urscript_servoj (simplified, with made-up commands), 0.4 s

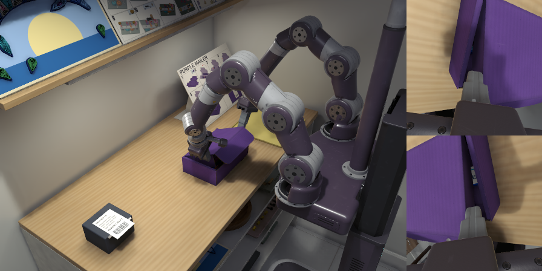R joints 5 13 35 99 44 37 -35, 432 -126 126, 9 41 -91, -8 -90 -42, 0. L joints 4 25 16 110 47 35 -40, 438 122 124, 8 -41 -91, 6 -91 42, 0. Torso joints 722. Base. Camera -198 1006 962, 49 -67 -56, -82 -57 -3
right: servoj([0.0817, 0.2293, 0.6134, 1.7349, 0.7630, 0.6482, -0.6150])
right: rq_move(255)
left: servoj([0.0702, 0.4349, 0.2778, 1.9184, 0.8155, 0.6142, -0.6960])
left: rq_move(255)
set_torso([0.722])
set_base([0.000, 0.000, 0.0000])

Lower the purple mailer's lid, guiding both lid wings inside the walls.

right: servoj([0.1101, 0.2546, 0.6676, 1.7241, 0.8149, 0.6240, -0.7129])
left: servoj([0.0951, 0.4627, 0.3290, 1.9117, 0.8758, 0.5860, -0.7999])
set_base([0.000, 0.000, 0.0001])
